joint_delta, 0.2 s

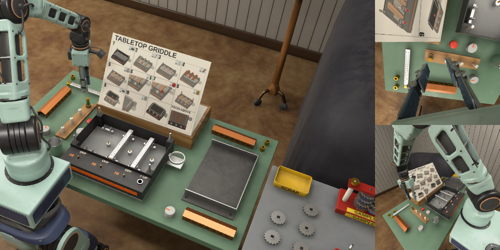R joints -36 31 -33 104 21 52 60, 503 82 159, -1 0 -100, -92 -39 1, 44. Torso joints 407. Base. Camera -604 -692 1241, 69 20 -70, 35 -93 8

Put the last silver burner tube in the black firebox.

R495591505399549518616500
